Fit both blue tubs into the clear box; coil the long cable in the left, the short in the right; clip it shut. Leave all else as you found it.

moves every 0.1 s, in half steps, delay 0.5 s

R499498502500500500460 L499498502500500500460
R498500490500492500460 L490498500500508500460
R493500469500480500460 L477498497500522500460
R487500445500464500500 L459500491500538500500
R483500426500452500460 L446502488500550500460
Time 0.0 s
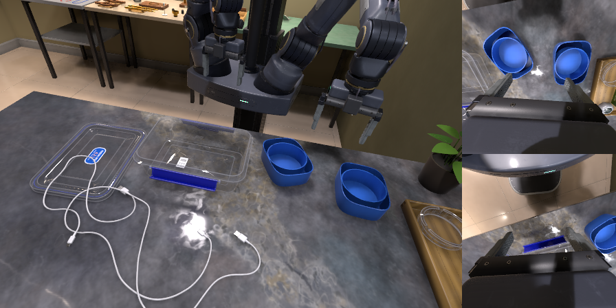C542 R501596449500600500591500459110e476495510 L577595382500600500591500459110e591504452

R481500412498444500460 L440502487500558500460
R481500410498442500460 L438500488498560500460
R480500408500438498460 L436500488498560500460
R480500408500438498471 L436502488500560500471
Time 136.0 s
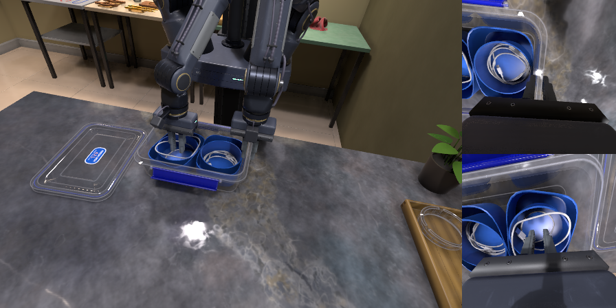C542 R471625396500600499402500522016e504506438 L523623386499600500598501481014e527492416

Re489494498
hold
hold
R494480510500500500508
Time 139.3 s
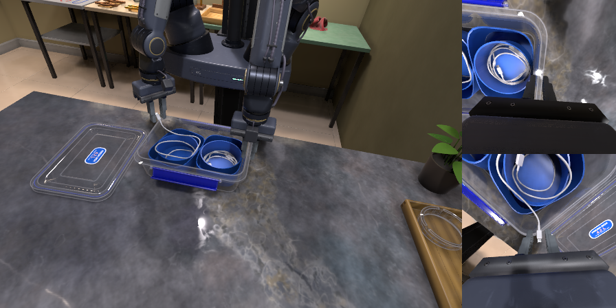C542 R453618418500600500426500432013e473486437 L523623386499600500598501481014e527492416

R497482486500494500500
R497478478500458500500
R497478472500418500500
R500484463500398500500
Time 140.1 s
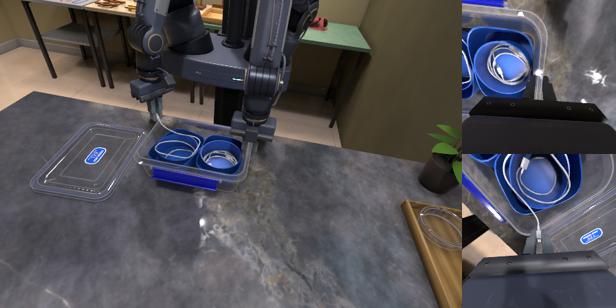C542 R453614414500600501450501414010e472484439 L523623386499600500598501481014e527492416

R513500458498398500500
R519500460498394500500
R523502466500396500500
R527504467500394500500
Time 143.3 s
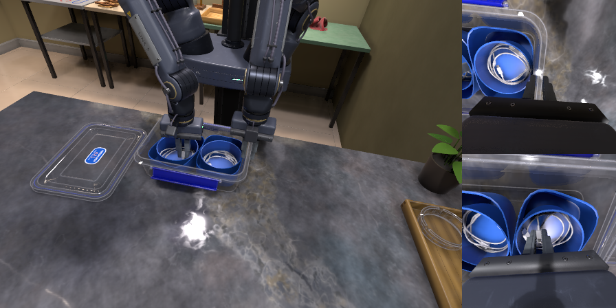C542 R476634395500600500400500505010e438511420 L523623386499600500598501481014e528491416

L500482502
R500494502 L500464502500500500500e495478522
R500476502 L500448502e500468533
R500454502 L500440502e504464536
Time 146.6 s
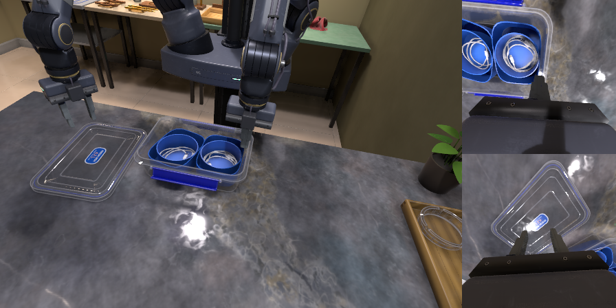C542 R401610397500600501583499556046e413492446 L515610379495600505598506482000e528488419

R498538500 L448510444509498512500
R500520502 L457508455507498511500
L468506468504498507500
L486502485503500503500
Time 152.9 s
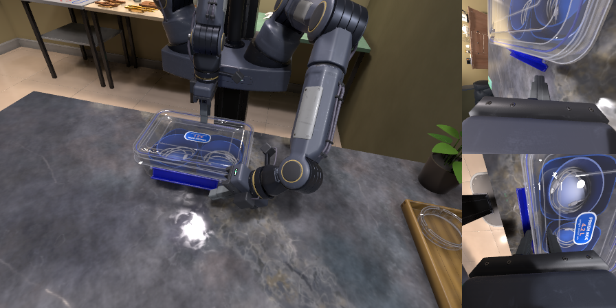C542 R491615416499600500482500402029e497486450 L499624351428564525567575501000e556533392

R496500501
hold
R496498501
L499498502
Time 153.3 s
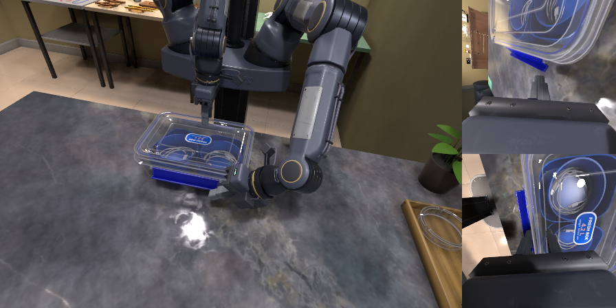C542 R491615416499600500481500402029e497486451 L499624351428564525567575501000e557533392

hold
hold
R499500502500500498500 L499498502
R501504504
R500508502
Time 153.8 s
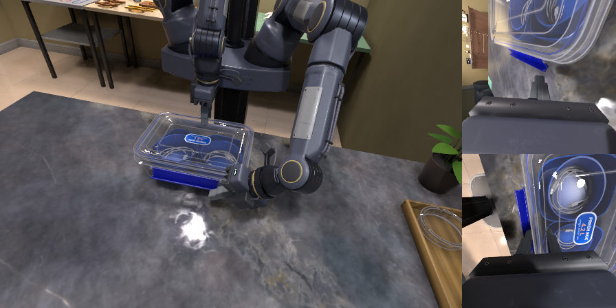C542 R491615416499600500482500402029e497486450 L498624351428564525567575501000e557533392

R499512502
R499512502
R499508502
hold
R499502502
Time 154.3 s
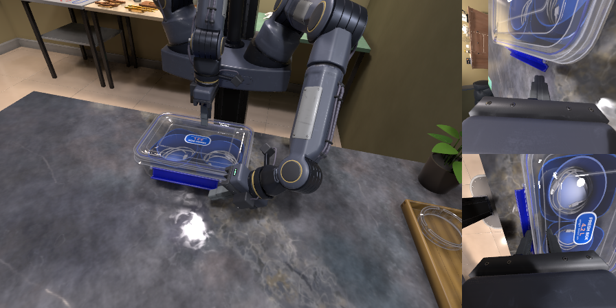C542 R491616416500600500482500402029e496486449 L498624351428564525567575501000e556533392

hold
hold
L499522502
L499546506
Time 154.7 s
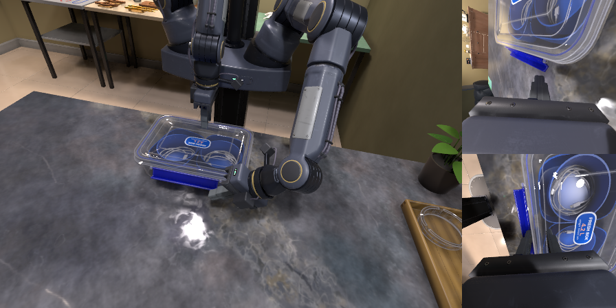C542 R491618416500600500481500402029e496487448 L498624351428564525567575501000e556533392

L501552512e493542496
L502546516e491528498
L503526522e500506500
L504504528e510488500
L503486522
L501478512
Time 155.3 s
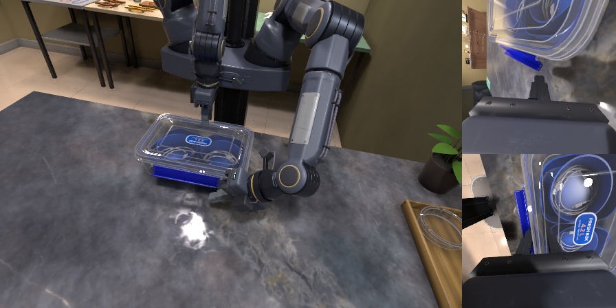C542 R491618416500600499482499402029e496487448 L499631352428564526567575501000e556540391

L499472502
L498474499
L499472494
L496470493
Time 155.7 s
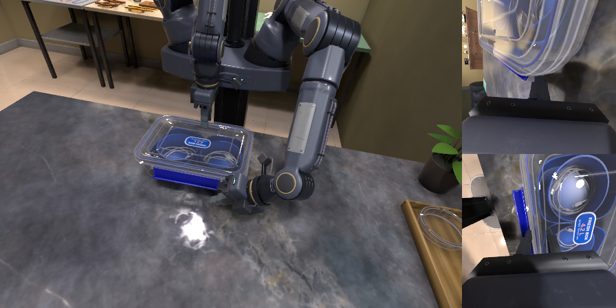C542 R491618416500600500482500402029e496487448 L499635356428564525566575501000e557538391

L495474497
L496476501
L499478504
L500480508
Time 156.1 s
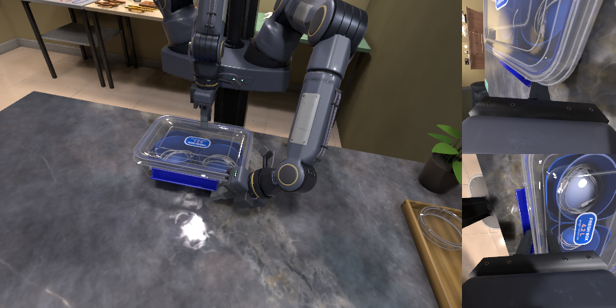C542 R491618416500600499481499402029e496487448 L500630356428564525567574501000e557534392

L500480508500500498500
L499482506499500496500
L499490504
hold
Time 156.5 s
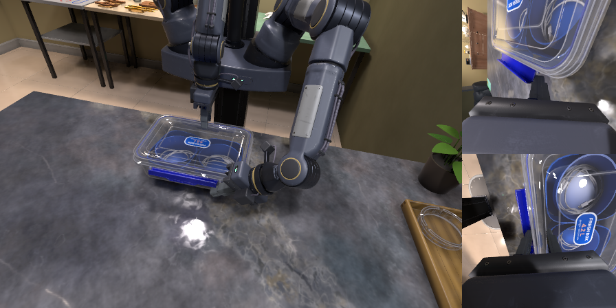C542 R491618416500600500481500402029e496488448 L499625355428564525567575501000e557530392

hold
R499502504500500500510 L496488501499502494500
R499500504500500500509 L494476499497502486500
L491466496495502481500
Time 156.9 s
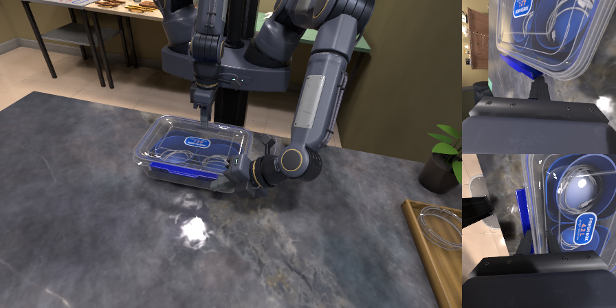C542 R491618416500600500481500402029e496488448 L499622356429566525568574500000e557526393

R499498502 L491462496497504478500
L491462504496506476500
R500492500 L488464517494506475500
R499472502 L486478538495504477500
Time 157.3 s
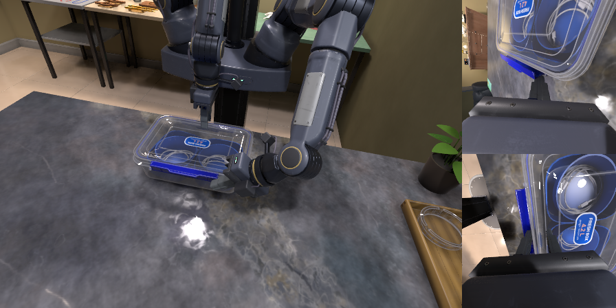C542 R491618416500600500481500402029e496488448 L499620356431568525570572499000e555523394

R497454507501504496500 L487490557497502480500
R490464519506524482500 L488498564498502484500
R480486529514548470500 L486498565497504486500
R473504535519566459500 L486500563496504484500
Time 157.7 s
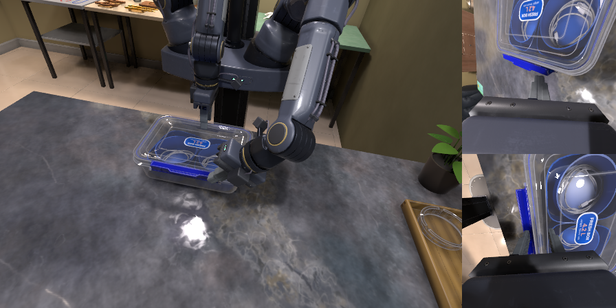C542 R491618416500600500481500402038e496487448 L497613356444579525581559495000e547512398

R472510537520572454500 L486500563498502484500e460466532
R470510538520572454500e325518447 L489498558499502486500e462470530
R472508537520572454500e331534462 L492498551497502488500
R471508535520574454500e332548474 L493506539498502492500
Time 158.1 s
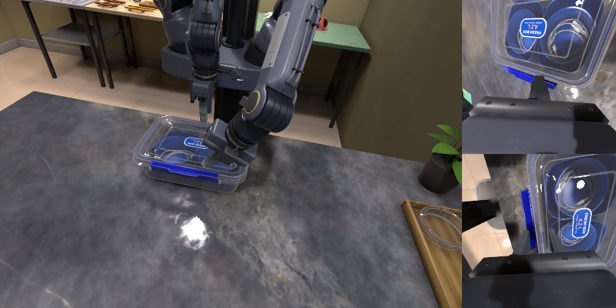C542 R489611419508600503470505405038e485481448 L495611368456586524588547492000e541502404

R469510534520574454500e342562484 L496516526499502494500
R470508528519568457500e371568491 L499520513
R471508525518562461500 L499522506
R476506520514550470500 L500520502
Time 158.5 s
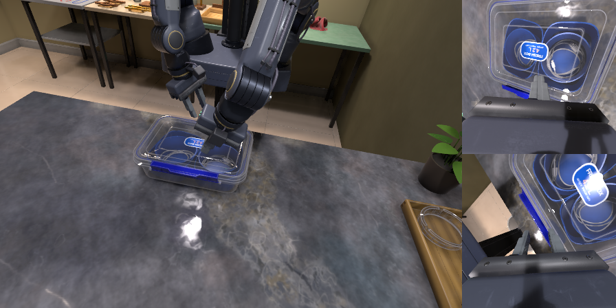C542 R484613426542591504433534434038e449484437 L492611380466591523592537490000e533495411

R483504514510534479500 L502516501
R492502508506518488500 L502510501
R499500504501506496500
R502500501
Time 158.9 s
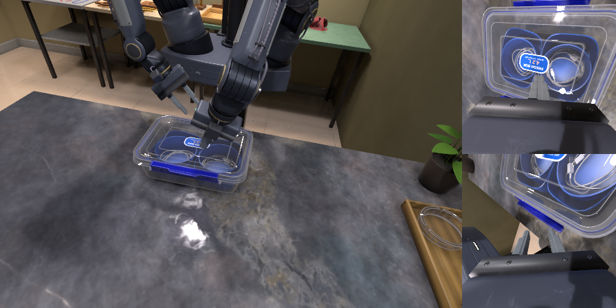C542 R477615433567573486426565480038e420497435 L491614384469593522593534488000e531496411

hold
R502500501500500500462
R500510500
R500522498
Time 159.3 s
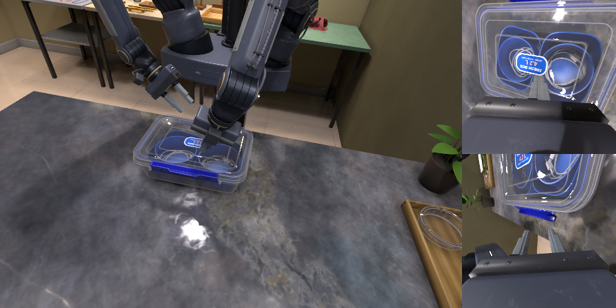C542 R474616435572564475433575499038e413503436 L491617385469593522593534488000e531498410

R501536498
R502546500
R500554500
R500556498
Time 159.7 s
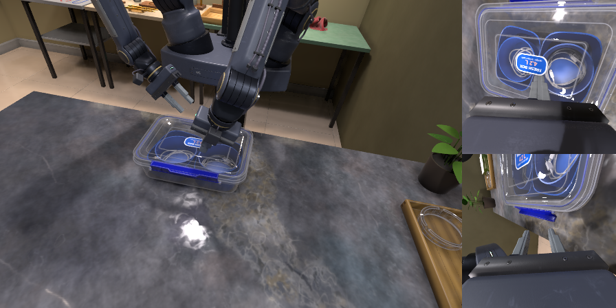C542 R474616435572564474434575499038e412505435 L491617385469592522593534488000e531498410

R501550494
R499544486
R497528480
R496508476
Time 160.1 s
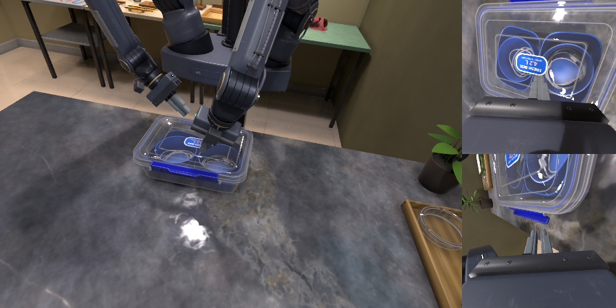C542 R474625434573564475434575499000e410516430 L491617385469592522593534488000e531498410

R498490482
R498478490
R500474500
R501474504
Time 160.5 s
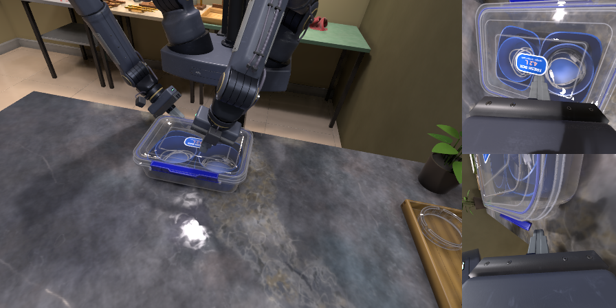C542 R474635432573564475434575499000e410525427 L491617385469592522593534488000e531498410

R504474509
R504474509
R503474505
R502474501 L501504504502500500500
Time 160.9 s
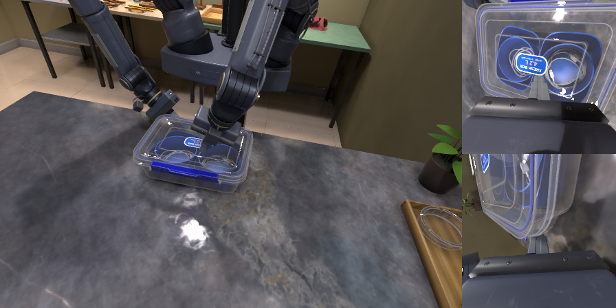C542 R473633429572564475434575499000e411521428 L491617385469592522593534488000e531498410

R501476498
R501478496 L501500504
R503482493500500502500 L500486502
R503484495501500504500e519474502 L500470498
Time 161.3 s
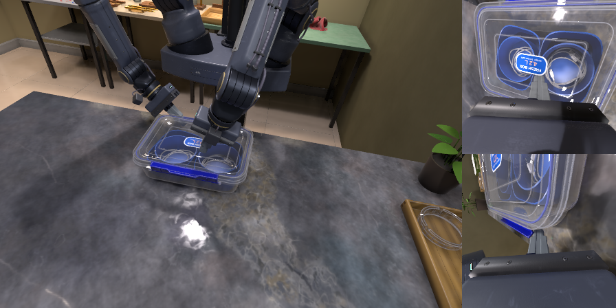C542 R473628430572564475433575500000e411515430 L491617384469593522593534488000e531498410

R504486507499500504500 L492466473501500504500
R507490519501500506500 L481474447501498506500
R515496519502502510500 L472486424502498510500
R527498518502504516500 L465496412501498512500
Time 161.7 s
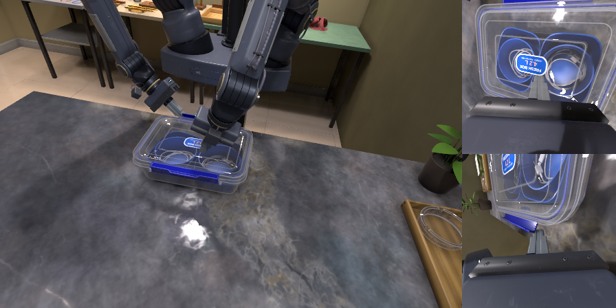C542 R473623430572564475433575499000e412510432 L491617384469592523593534488000e531497410

R542500511503504522500 L464502408501498512500
R552502502506504525500 L466504416501498512500
R558502495506504527500 L475522438502498510500
R557502491504506526500 L488544468501498506500
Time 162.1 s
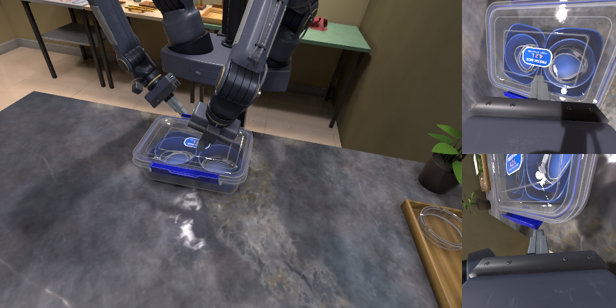C542 R474621431570567475430572500000e415506432 L488611376467591523592537489000e531500408

R551500490503506522500 L493548489
R540498488502504516500e605470510 L498538500
R522498487502502510500e565478514 L500520510
R505498486e521488510 L504504516498500500500
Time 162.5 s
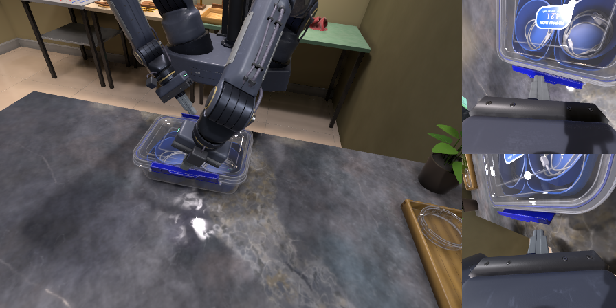C542 R483621432557579476420560504000e435501426 L480612357459588524589544491000e530515400

R496494484 L502494518
R496492484 L503492520
R497492486 L504492518
R496494484498500500500 L504492518
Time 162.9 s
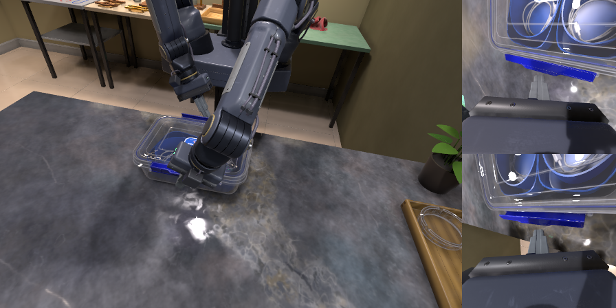C542 R493621430544586476412547508000e458494427 L479621355457587524588546492000e530522398

R496496482 L503494520
R496496484 L503494522
R497496478 L504496524
R498494474 L503500528
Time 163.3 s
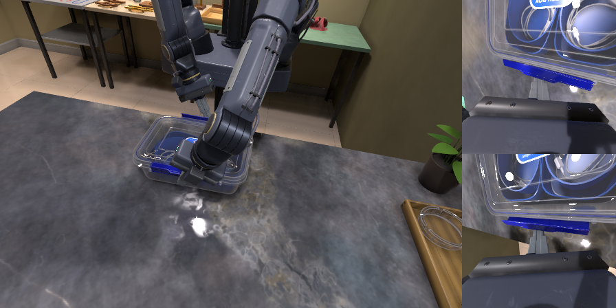C542 R492620427544587477412547508000e456492429 L480621358457587524588546492000e530518399

R497494472 L503502532
R497496472 L503502532e493496504
R497496470
hold
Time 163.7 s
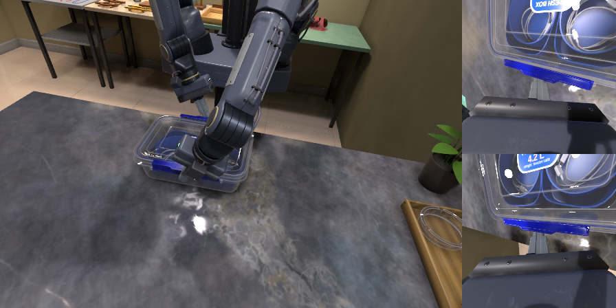C542 R492620425543587478412546508000e453492430 L480619360457587522588546492000e531515400

hold
R500496484492506500530 L496506517508504500530
R503496497 L495506503
R507492511 L494500491506504499500
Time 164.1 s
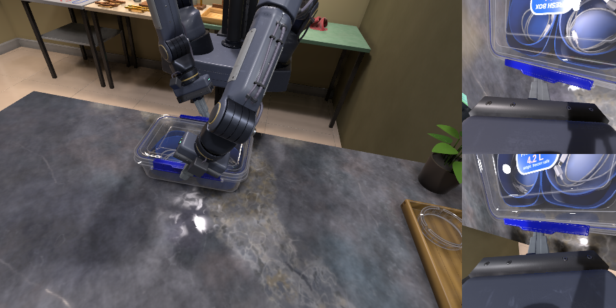C542 R492620425544588480411546508000e451492430 L481618360456588520588546492000e531513401

R505484523 L497486480
R496462528499500502500 L503460479501502496500
R487438522501502506500e495430567 L512436483499502494500
R481424515502502510500e472418593 L519420492498502492500
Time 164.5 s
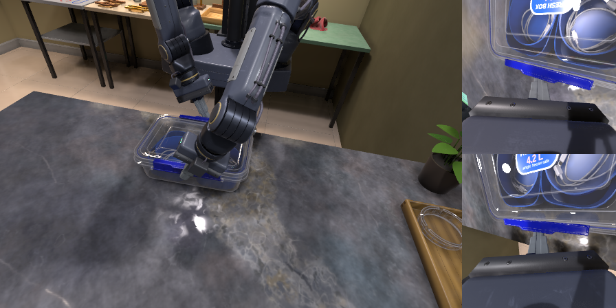C542 R492619425543587478412546508000e454491430 L480619360456587522588546492000e531515400

R479420509500502510500 L522418497498502490500
R481432505502502510500 L518432498498502490500
R486448503502502508500 L514448499498502490500
R492470502501500506500 L510472500
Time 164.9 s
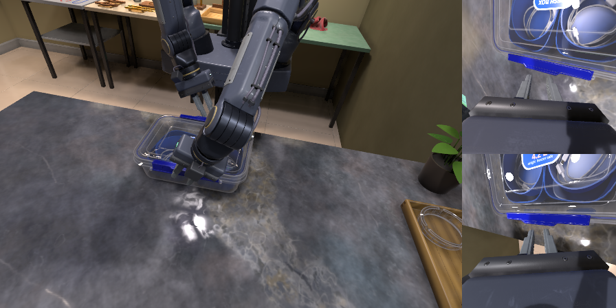C542 R492614428542587476411545508030e455483438 L480614356458588524589545491030e530514401

L504488501
hold
hold
hold
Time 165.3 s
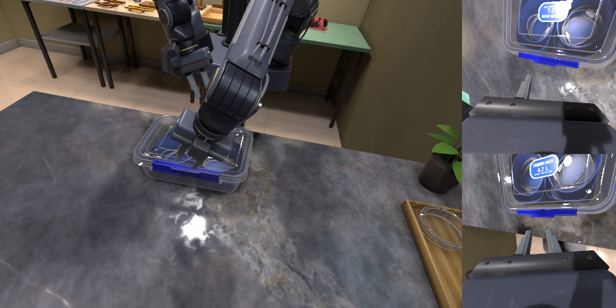C542 R487598430536591477408539511030e445470458 L484599355465591523592538489030e530505405

hold
R503500503
hold
R503500503 L502500501
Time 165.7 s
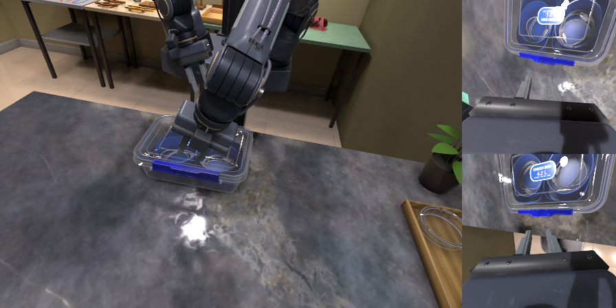C542 R487596430534591477408537511030e443470459 L485596355466591523592537489030e530504406

hold
hold
hold
R508518506499498496470 L495518503501498504470
R515540511498498492500 L489540505502498508500
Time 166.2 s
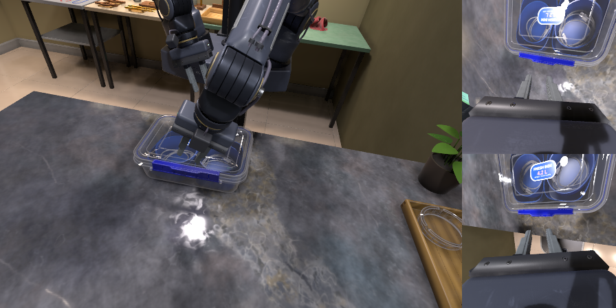C542 R487596430534591477408537511030e444470459 L485596355466591523592537489030e530504406

R518562508498498490500 L484562504502498510500
R521574503498498490500 L480572503502498510500
R521578501498498492500 L478576501502498508500
R519568502498498492500 L482566502500498508500
R511552502e540566443 L491552506
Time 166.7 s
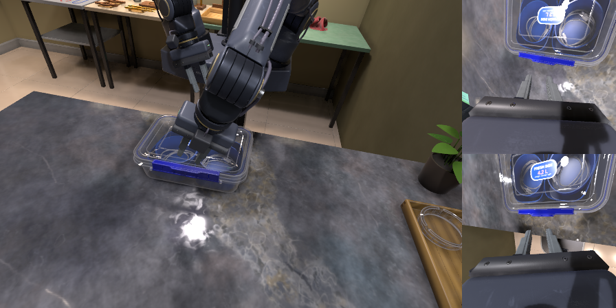C542 R488599431536590477408539510030e449472453 L484599355464591523592539490030e530507404

R503538497e524546463 L497538507
R500518492 L500516510
R497502488 L502504516
R497494486 L504494518
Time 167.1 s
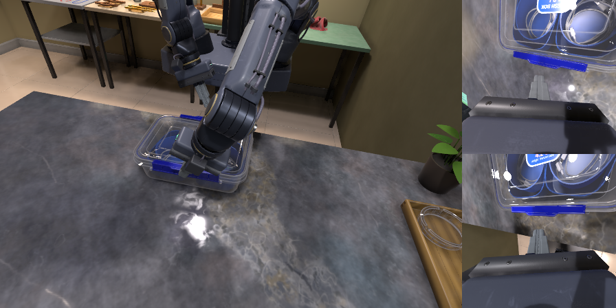C542 R492615431542588477411545508000e463488433 L480615355458588524589544492000e530518399

R496492484 L505492519
R496492484 L502490518
R497494486 L502492518
R497494486 L504494518
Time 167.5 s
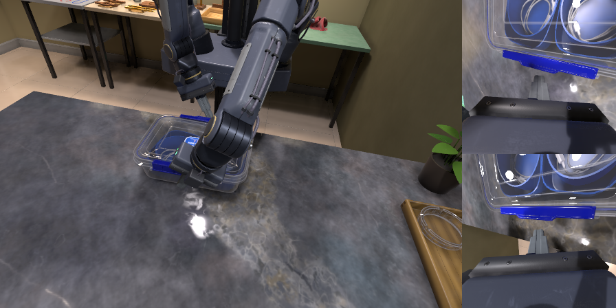C542 R493621430544587477412546507000e465493429 L480622357457587524588546492000e530520399

R497494486 L505494519
R497494480 L504494524e497486507
R497494472 L503496532e496486507
R495494462 L503500540
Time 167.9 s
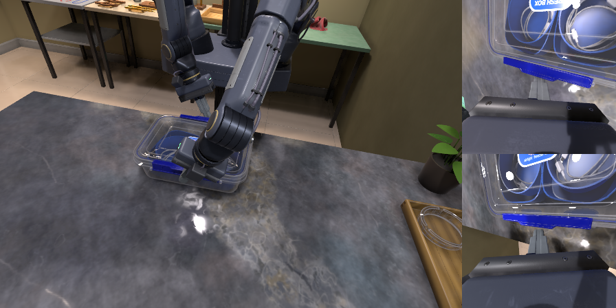C542 R492620426544587477412546507000e461492430 L480620360457587524588546492000e531516400

R496494456 L503506549
R497494453
hold
R499492453487508499500
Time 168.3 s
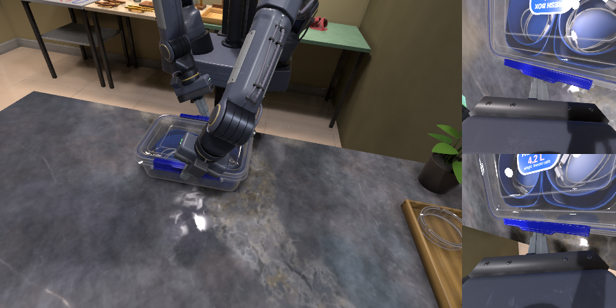C542 R492620425543588480411546507000e458491430 L481619361456588521588546492000e531513401

L498510552
hold
hold
R503492477487508497530 L494512528514508499530
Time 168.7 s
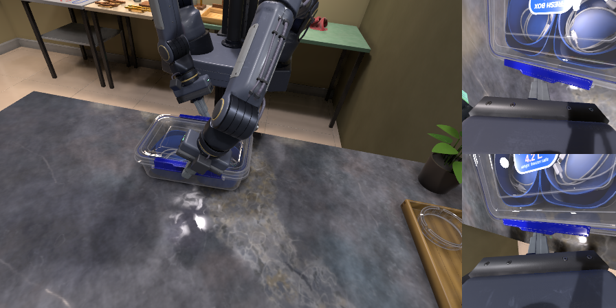C542 R491620425544588483411545507000e455491430 L482618361456588517588546492000e532511402

R508492498 L489512507
R507492513 L492504492
R504484524496502501500 L497486478
R496462528499502504500 L505460478501502496500
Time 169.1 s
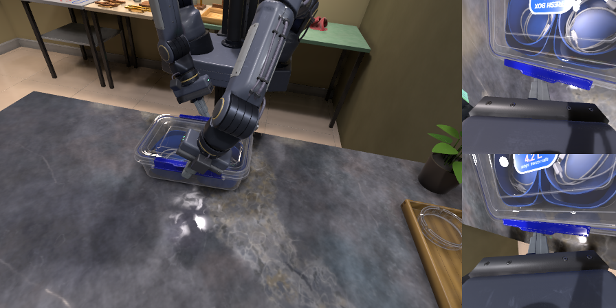C542 R491620425544588482411545507000e455491430 L482618361456588517588546492000e532511402

R489438521500502508500 L512436483498502492500
R483420514500502510500 L516420490498502492500
R479420509502502510500 L519420495498502492500
R481432507502502508500 L520432497498502490500
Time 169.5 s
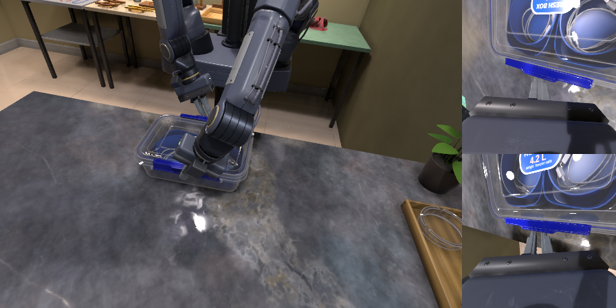C542 R492619427544587477412547508023e461490431 L480619360457587523588546492003e530516400

R484450504502500508500 L514448499498502490500
R492472502501500506500 L508472500
hold
L502500501
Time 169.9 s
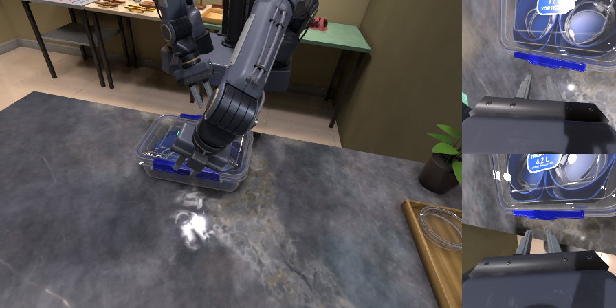C542 R490605430539589476410542509030e453474450 L483605356461589523590542491030e531508404

hold
hold
hold
hold
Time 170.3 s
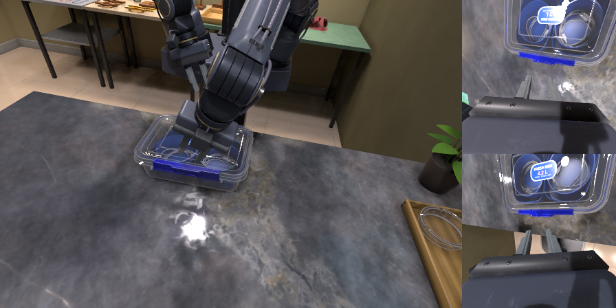C542 R487596431534591477408537510030e445469460 L485596356466591523592537489030e531504406

L500498502
hold
hold
hold
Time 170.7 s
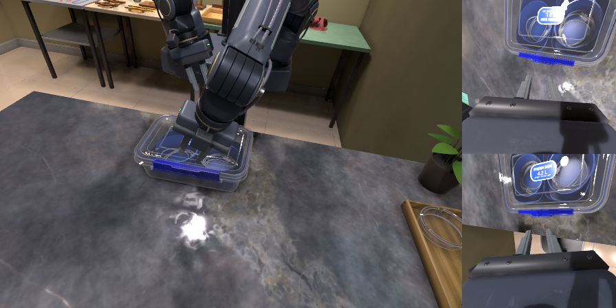C542 R487596431534591477408537510030e445469459 L486596356466591523592537489030e531504406

hold
hold
hold
hold
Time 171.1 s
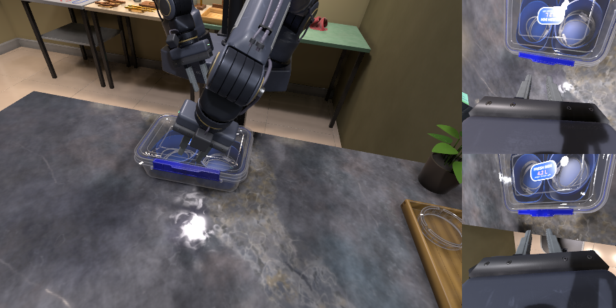C542 R487596431534591477408537510030e445469459 L486596356466591523592537489030e531504406

hold
hold
hold
hold
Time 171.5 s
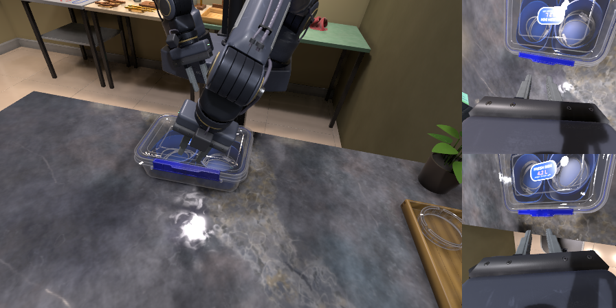C542 R487596431534591477408537510030e445469459 L485596356466591523592537489030e531503406

done
